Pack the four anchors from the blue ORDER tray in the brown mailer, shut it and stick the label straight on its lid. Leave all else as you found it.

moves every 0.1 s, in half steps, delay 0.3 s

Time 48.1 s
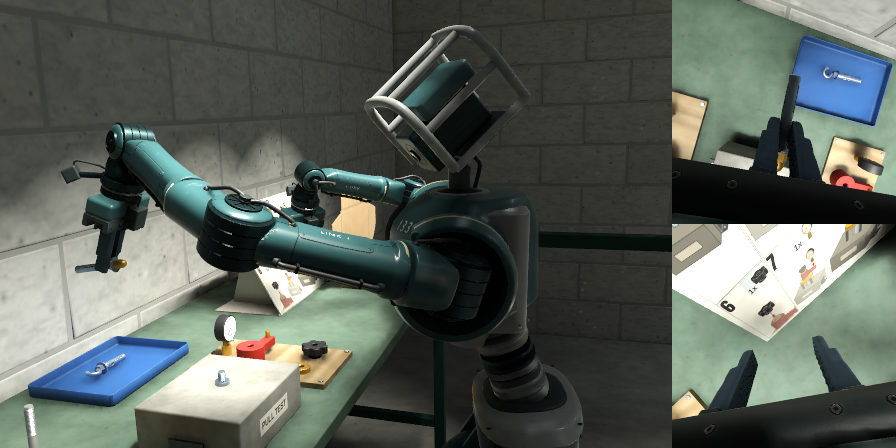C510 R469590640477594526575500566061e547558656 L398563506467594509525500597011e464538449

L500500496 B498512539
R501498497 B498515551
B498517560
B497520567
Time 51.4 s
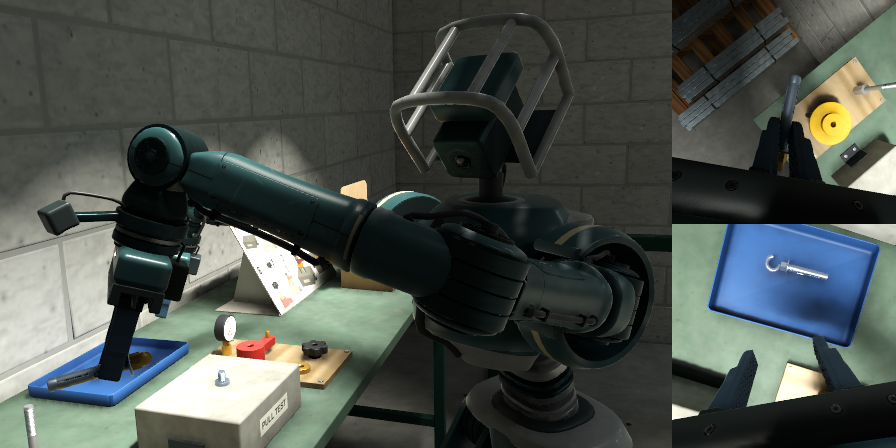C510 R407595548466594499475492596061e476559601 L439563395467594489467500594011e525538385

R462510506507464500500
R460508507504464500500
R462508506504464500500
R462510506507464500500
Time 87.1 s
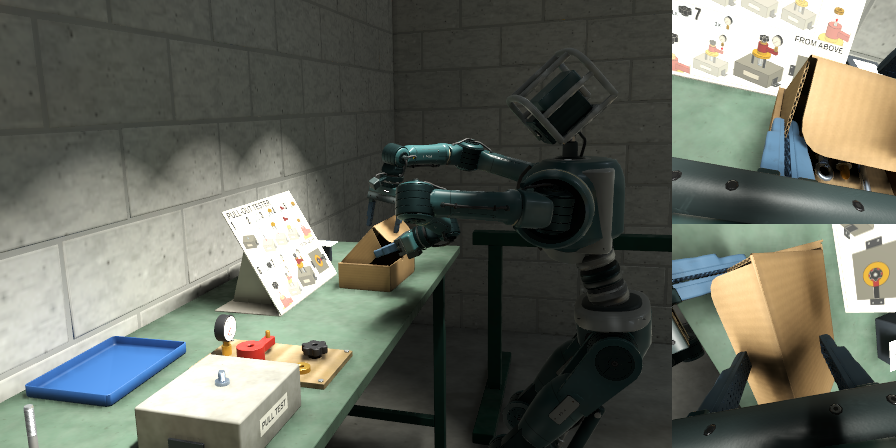C510 R529588705482598508410480540074e600539746 L521602684415538536539499592003e540552600

hold
hold
L500498500501500502517
hold
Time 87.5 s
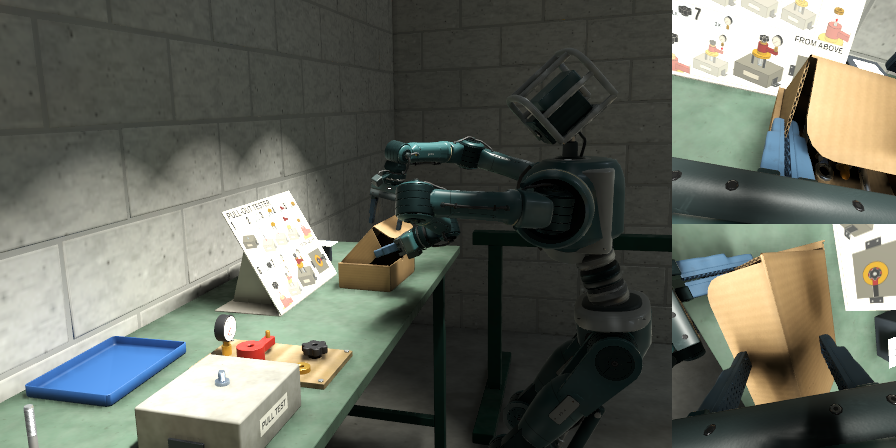C510 R531586705481598508410479540074e600538746 L521602684415538536539499592003e540552600

hold
hold
L502502499
L505502497501504497500
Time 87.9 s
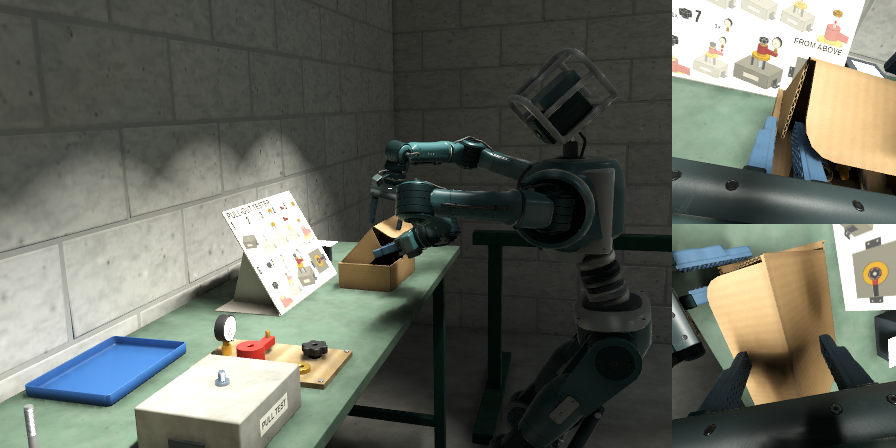C510 R531586705481598508411479540074e600538746 L521601684415538536539499592020e540552600

L510500497499508494500
L515500494495512491500
L520500491492516491500
L523500489493520488500
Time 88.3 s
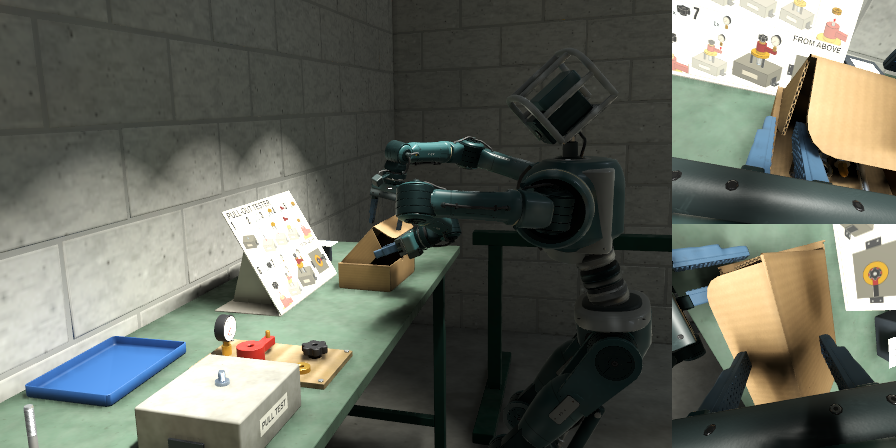C510 R531586705481598508410479540074e600538746 L522602684417540539542499591020e540552598

L522498487493522488500
L507498480491526489500
L493498472490530490500e527478419
L484496465490532490500e536476410
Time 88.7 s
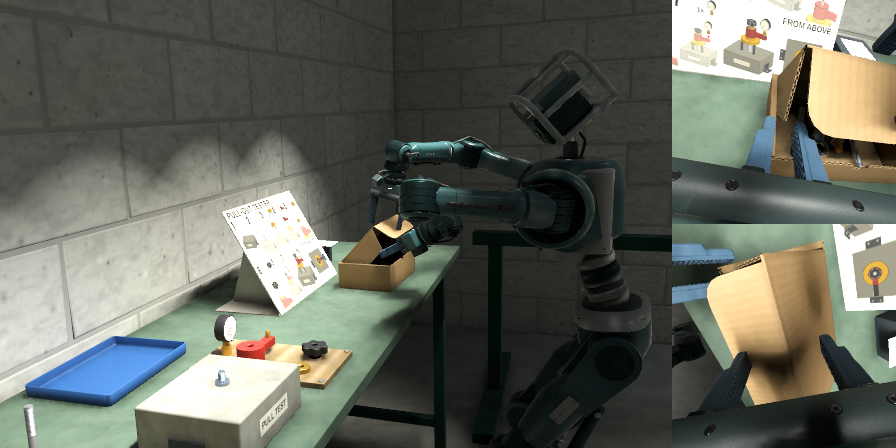C510 R531586705481598508411479540074e600538746 L527601681427549547554499584020e542549589

L482496464490534490500e539484412
L476496467491534492500e538490430
L472498475489534497497e530492448
L462502490489534504500e516492477
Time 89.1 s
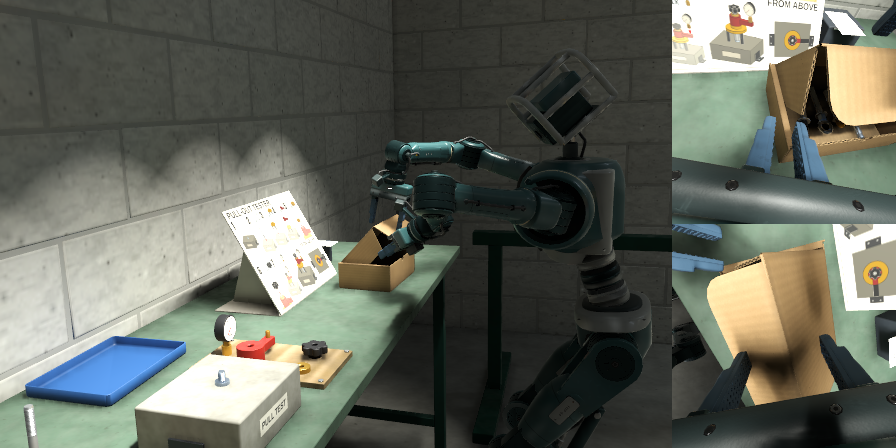C510 R531586705481598508411479540074e600538746 L525601674444558559572500569020e549545570

L450506501489534509500e503494498
Re502492499 L446506506488534511500e494498510
L446506506487532514497e490500515
L447508508488532516500e488506519
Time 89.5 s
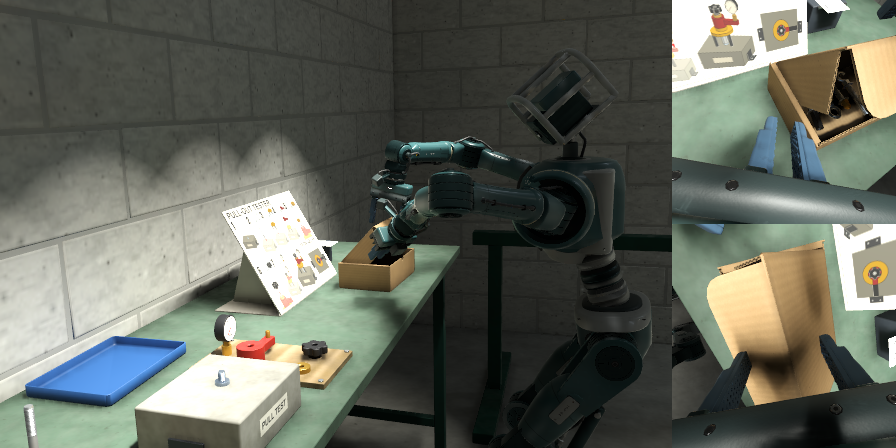C510 R531586705481598508411479540074e600538746 L518601670458562566586505551017e553544564

L447508508489532513497e486514520
L447506508489530513500
L449506511488532516497
L451510519488534516500
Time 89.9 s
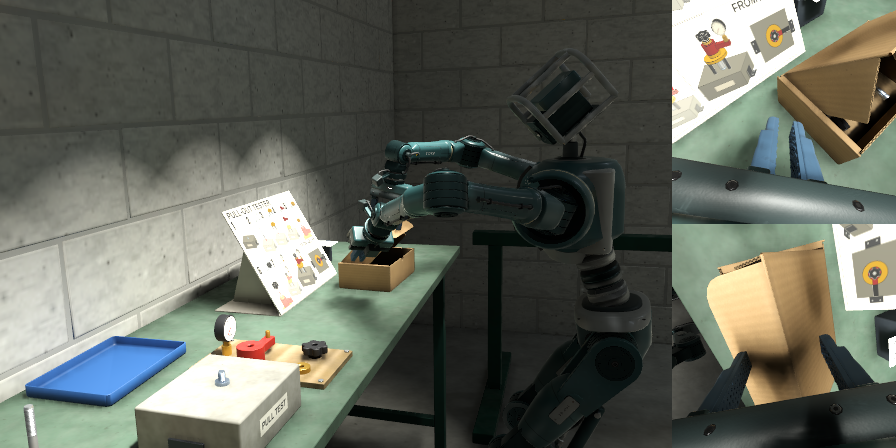C510 R531586705481598508411479540074e601537746 L505602672467564569594518528011e551544567

L453510530489534513500
L457512541489532513500
L459514549488532516497
L459514554488532516500
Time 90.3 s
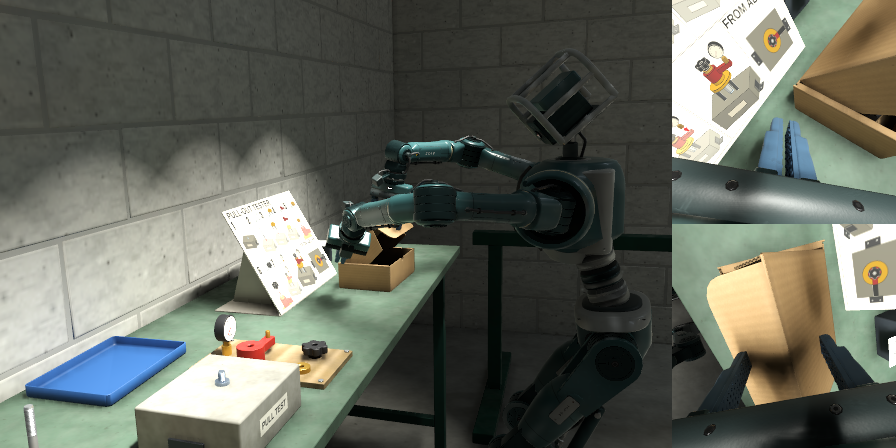C510 R531586705481598508411479540074e601537746 L494604675478568570596529503005e547550573

L463516556490530515500
L481528567493524511500
L500542576493516508500
L517544569497508506500
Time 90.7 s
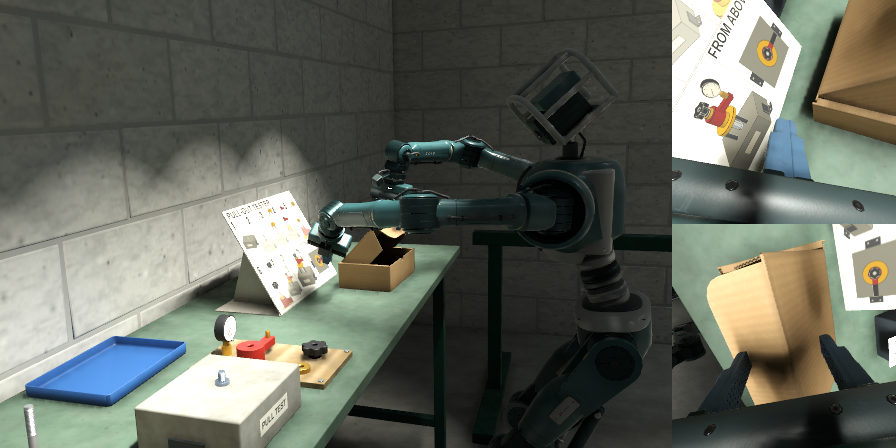C510 R531586705481598508411479540074e601537746 L485607686488572568590538476000e541557590

L527536551499502503500
L527522523
L523508503
L511500496
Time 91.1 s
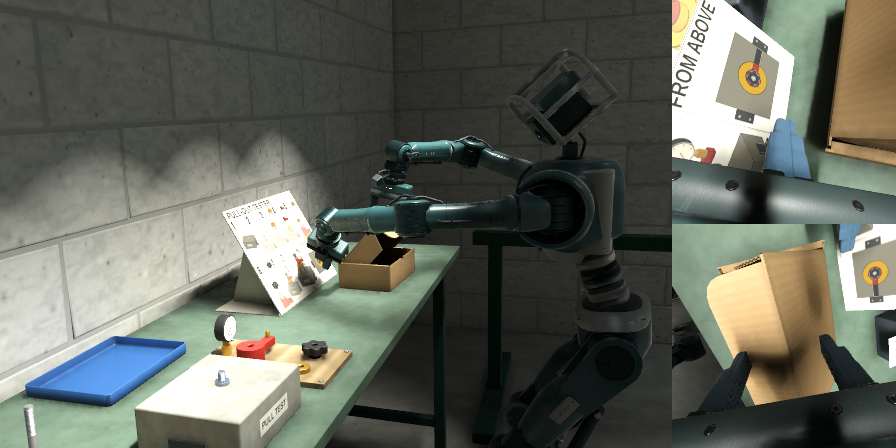C510 R531586705481598508411479540074e601537746 L487616702491574566584541465000e540563609

L503500498
hold
hold
hold
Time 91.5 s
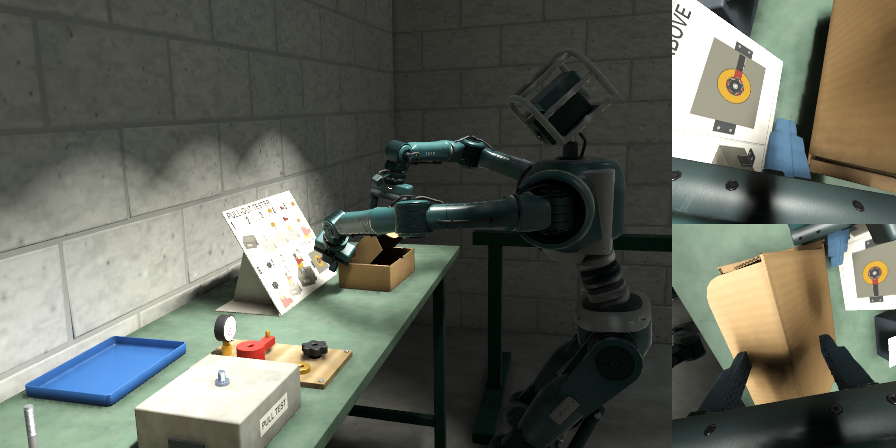C510 R531586705481598508411479540074e601537746 L490617702491574566584541465000e540563607

hold
L500502500
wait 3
R500506500501498502497
R500510500
R498516501501498502497
R497520502502498503500
R489524504504498507497
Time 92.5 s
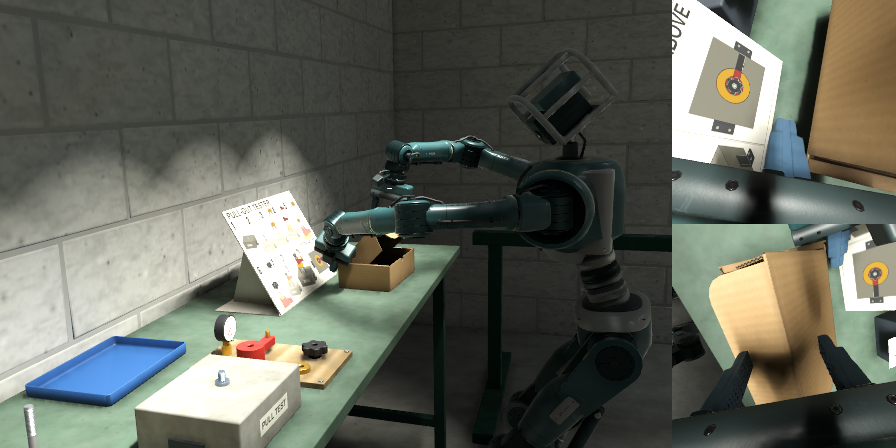C510 R531587705481598508410479539071e601537746 L490617702491574566584541465000e540563607

R482524508506498510500
R487522505504500511497
R498520501503500510500
R503516498504500507497
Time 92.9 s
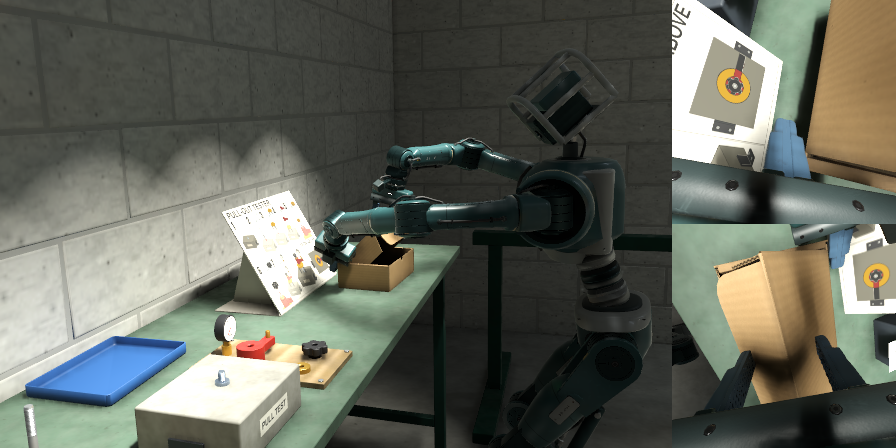C510 R530590705477597510411475538066e601539747 L490617702491574566584541465000e540563607

R505514497504500507500
R505514497502500508497
R506514499502500508500
R508516498504500507497
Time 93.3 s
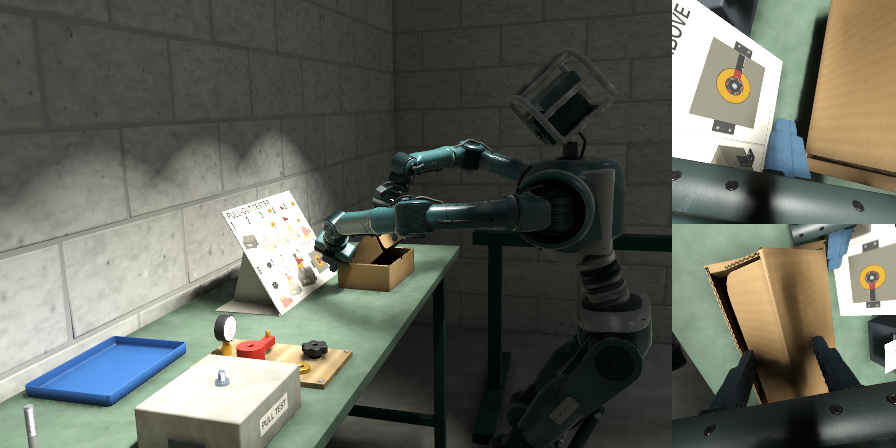C510 R530594705471595513413468537060e601540749 L490617702491574566584541465000e540563607

R508520498505500509500
R508520498506500510497
R506522499505500509500
R506522499503500510497
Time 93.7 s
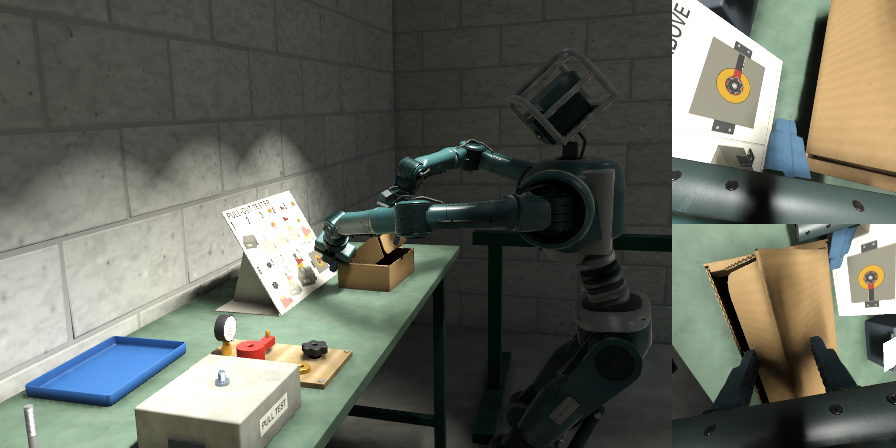C510 R531597704464592515415461536056e602540751 L490617702491574566584541465000e540563607

R506526499503500510500
R506524499504500507500
R504518500503500505497 L498502501
R502512499
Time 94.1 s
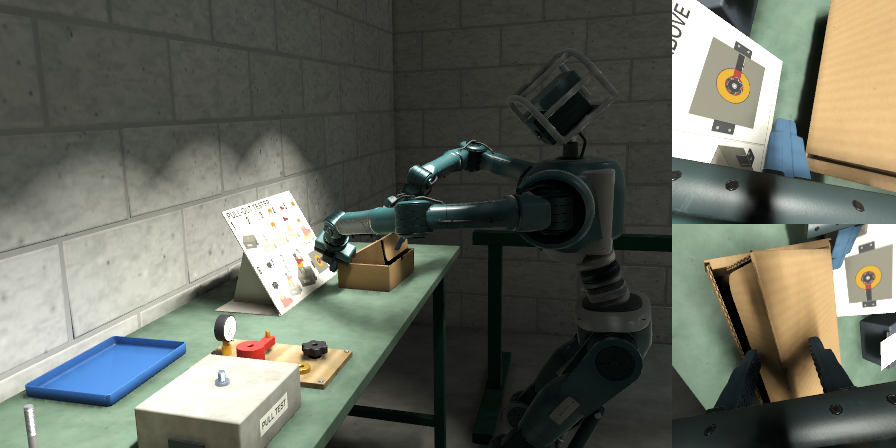C510 R533601704456588518419453534053e603541752 L490617702491574566584541465000e540563607

R500508500500500500497
L500500500
R500504500499500498497
hold
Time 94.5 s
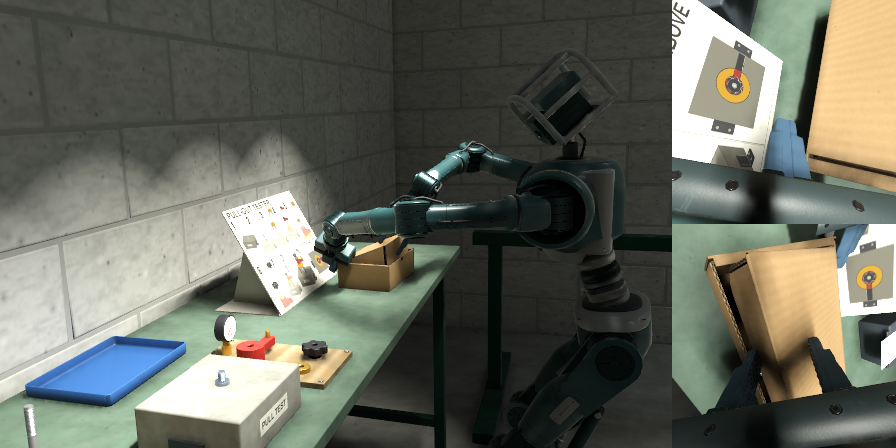C510 R533603703453586520421449533050e603541752 L490617702491574566584541465000e540563607

R503504501
R506504499499500498505
R510504497500500496500
R511504496500500496509
R509504495498500497500
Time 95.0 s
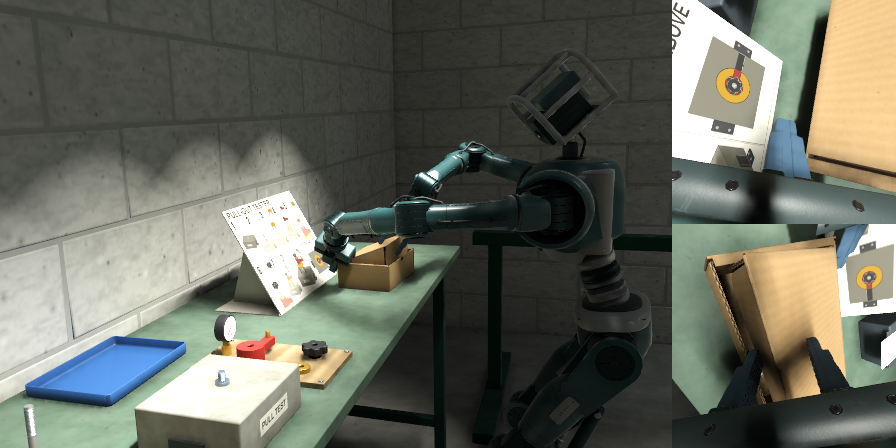C510 R533603703453586519420450534049e603541752 L490617702491574566584541465000e540563607

R509504495498500497505
R512504493497500495500
R513504495497500495504
R513504495
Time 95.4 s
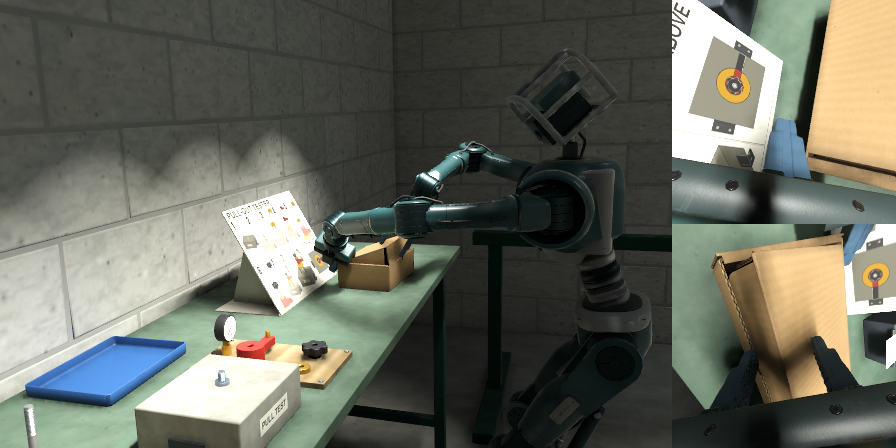C510 R535603703455587519420451534058e603541752 L490617702491574566584541465000e540563607

R511504496500500496504
R511508496499500494500
R510512494496500493500
R510518494495500491500
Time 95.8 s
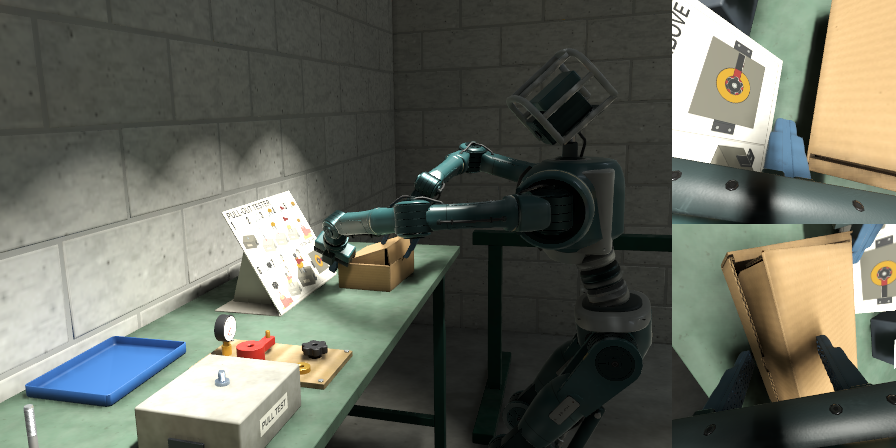C510 R538604702458589518418454535072e603541753 L490617702491574566584541465000e540563607

R510522497496500489503
R510526497496500489500
R506530499497500490500
R503526498
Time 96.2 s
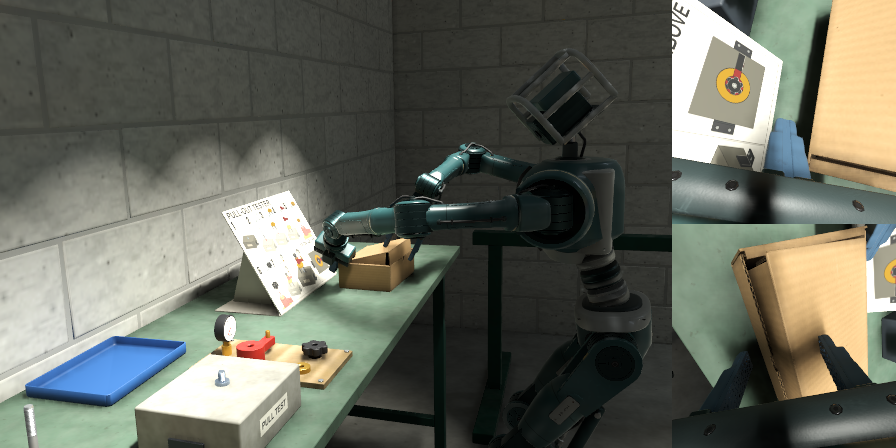C510 R540606701461591516416458536072e603543753 L490617702491574566584541465000e540563607

R502520499498500497500
R502512499498500497500
hold
hold
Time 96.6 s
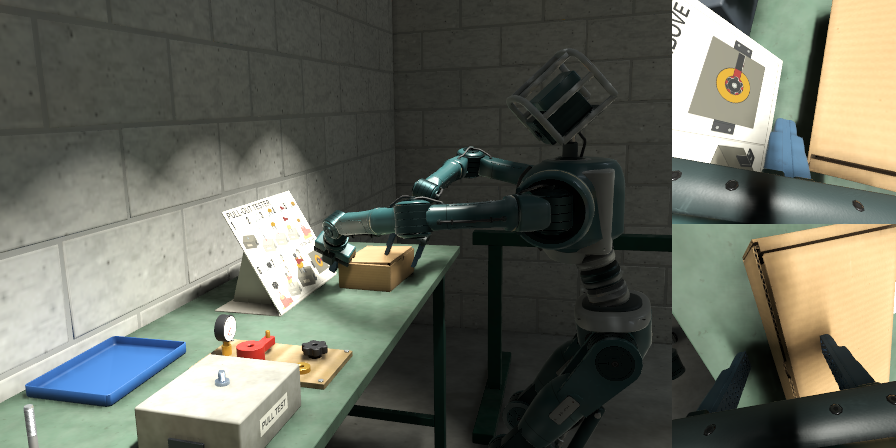C510 R541611700467593514414464536076e602546753 L490617702491574566584541465000e540563607

R500488500 L494488497
R499472503500500500493 L491474492500500500510
R486454520500500504500 L494458482494500497500
R469448541503498510485 L507446475486500492526e501454497
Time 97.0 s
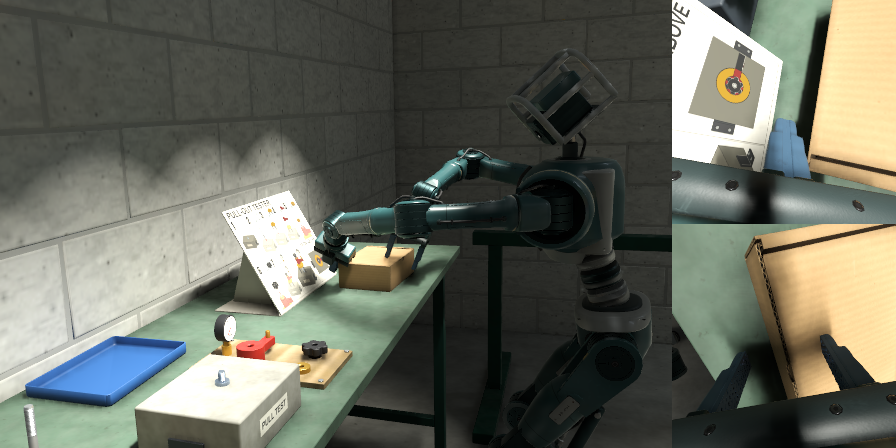C510 R541613700468594514414465536075e602546753 L490617702491574566584541465000e540563607

R451458568505498513500 L524450474480498486500e503442498
R440472584507498517488 L542458473474498483521e506446499
R434480589507498519500 L551460473470498480500e507450505
R434480589508498521492 L555458471469498479509
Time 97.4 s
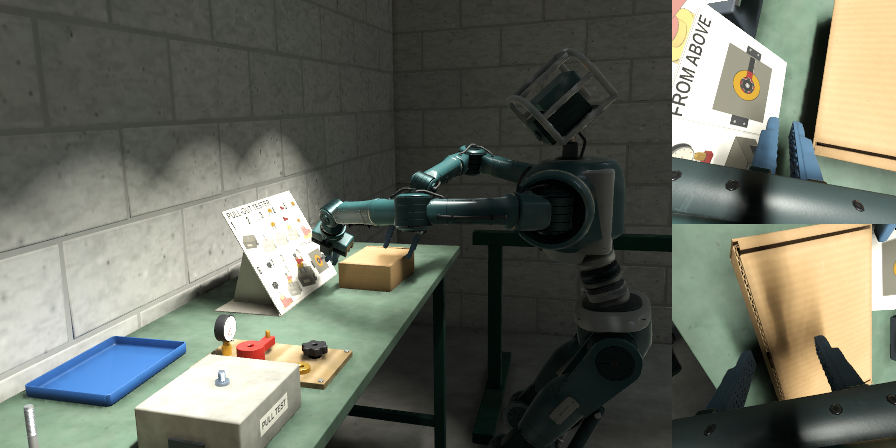C510 R538604705465592514415462536060e604543755 L489609699493578563586537464017e540557606

R437478590509496520500 L553456472470498480500
R436478588509496520495e514504515 L548462475473498481500
R434478589508498521500e509506511 L536472482480498486500
R436478588508498521497e505510509 L522484490488500491500
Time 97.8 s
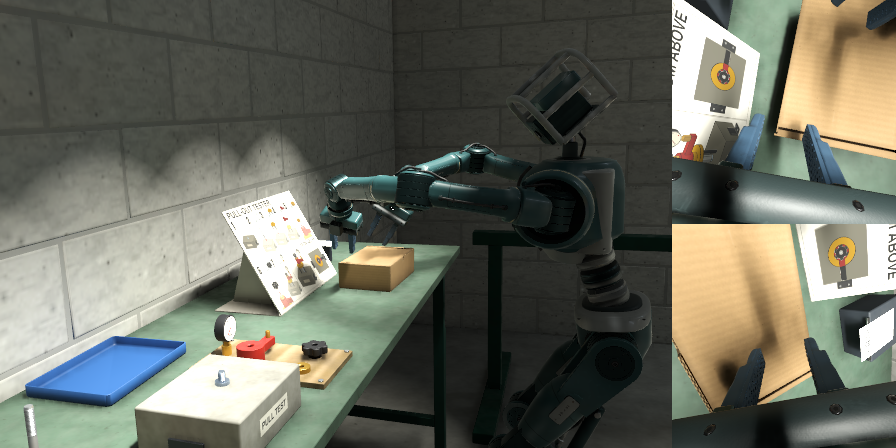C510 R522599726451585519421447531041e610544761 L501598692505590543591514461044e542543607

R440480584507496519500 L511494496
R445482573506498518500 L503498498499500498503
R459486554505498513500
R474490531503498510500 L500500500
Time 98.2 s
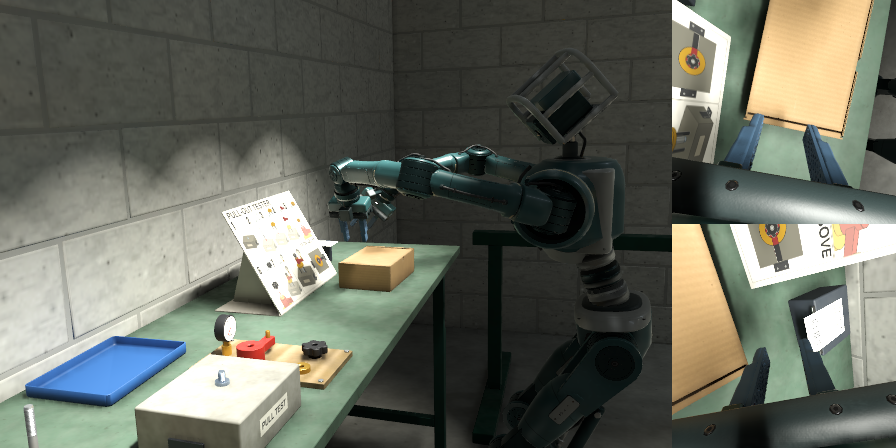C510 R508594746438575523429434526033e611546763 L508592689513594532592500461044e543540609

R489494513
hold
hold
hold
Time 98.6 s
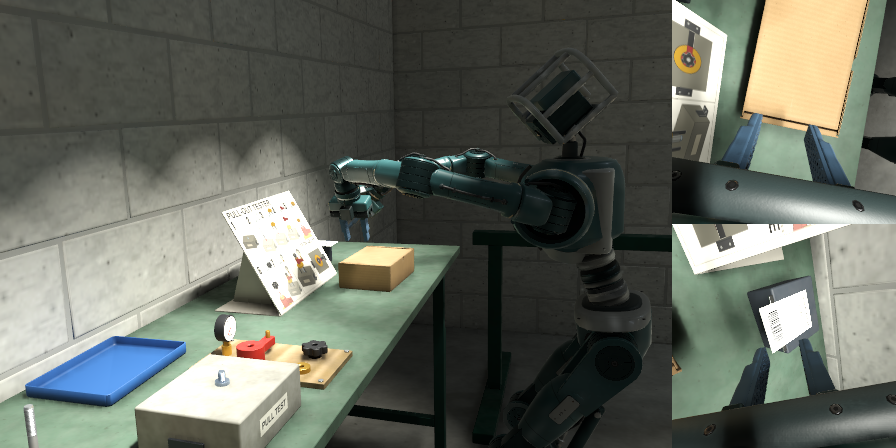C510 R500592757432569524435428523033e610548763 L508592688514594532592500461047e543540609

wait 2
R494510501
R489522502
R483538503
R480546505
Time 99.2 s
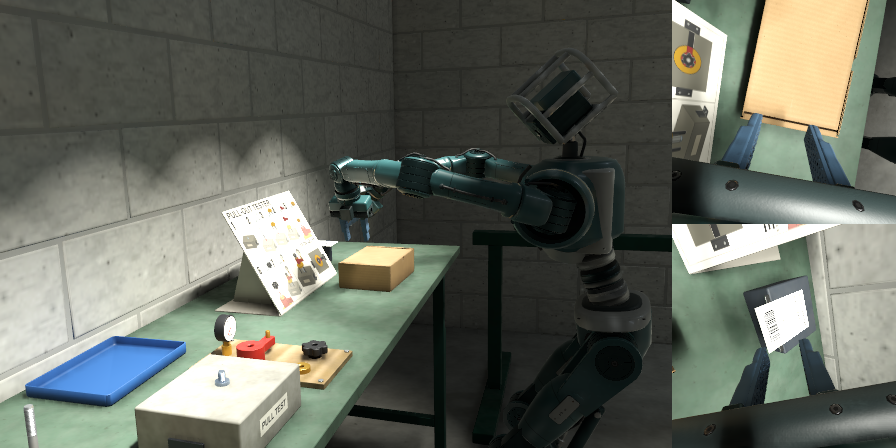C510 R500592757432569524435428523033e610548762 L508592689514594532592500461047e543540609

R478548506
R478542506
R481530504
R484520505
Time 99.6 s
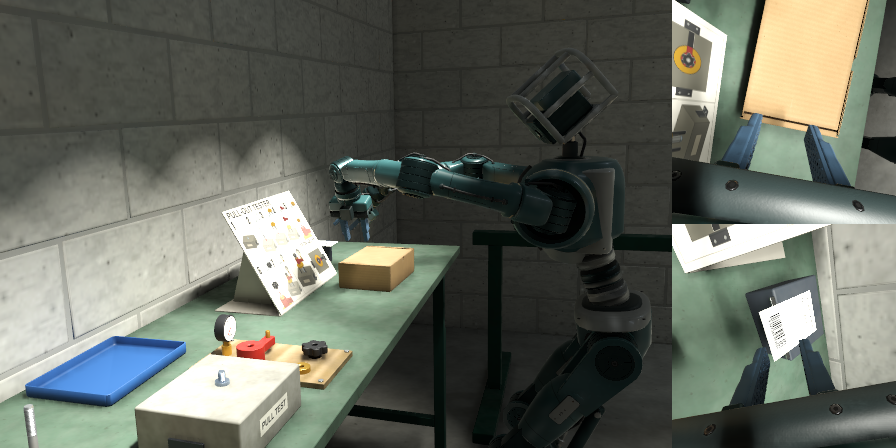C510 R496600758432569524435428523033e606554759 L508592689514594532592500461047e543540609

R485514506
R486514504
R486510504
R486506504
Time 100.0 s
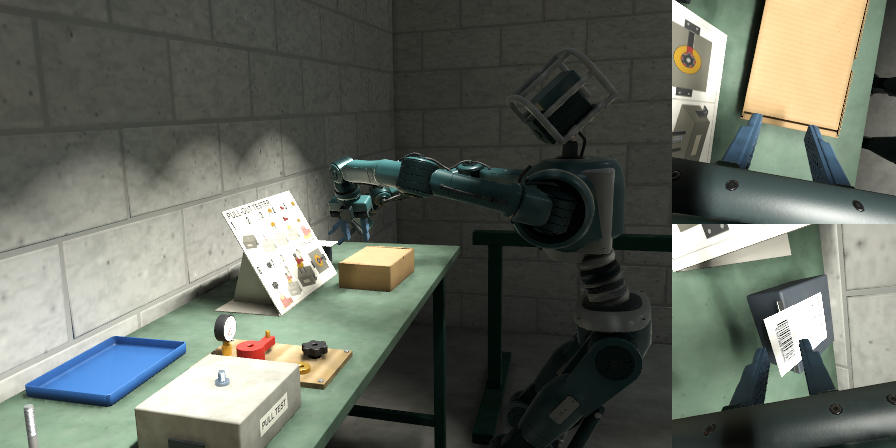C510 R492607759432569524435428523033e603558756 L508592689514594532592500461047e543540609

R489498504
R491488505
R493484504
R493486504501500502466
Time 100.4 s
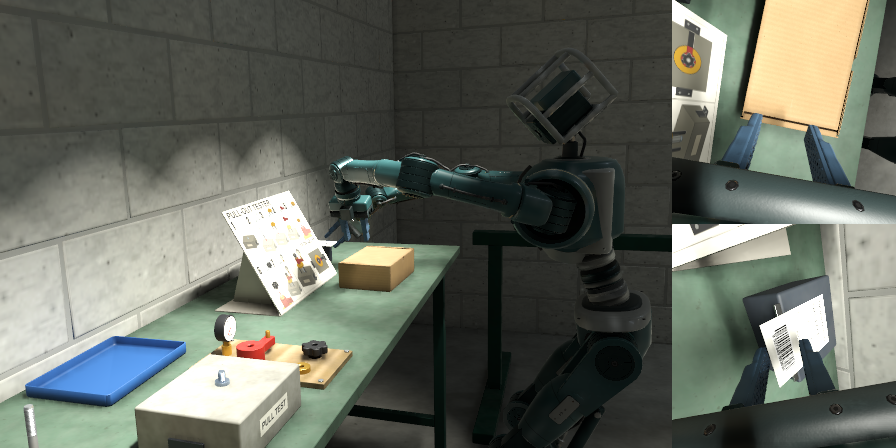C510 R489609760432569524435428523033e600560753 L508592689514594532592500461047e543540609

hold
R495498503501500502500
hold
hold
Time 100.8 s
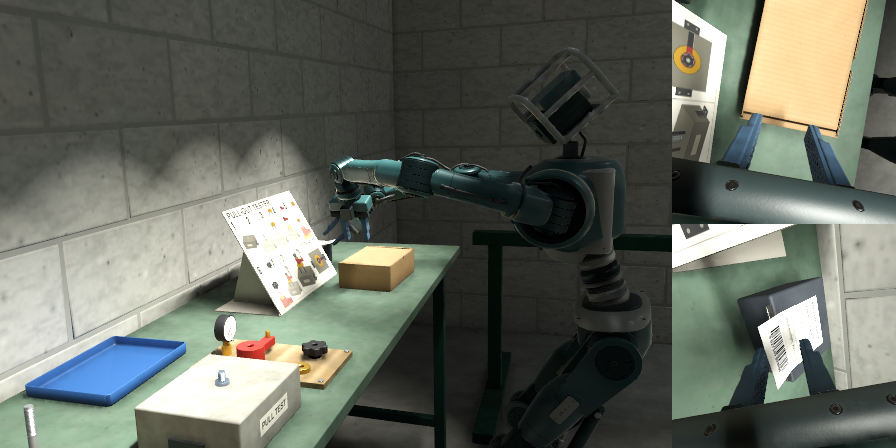C510 R489606760432570523434428523027e600558752 L508592688513594532592500461047e543540609

hold
hold
hold
hold
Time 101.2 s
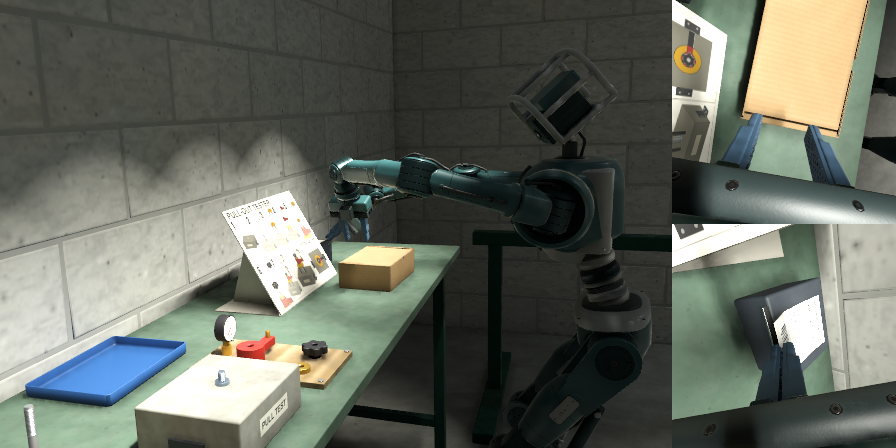C510 R488606760432569524435428523000e600559752 L508592688514594532592500461047e543540609

hold
R503492501
R503474501
R502448499
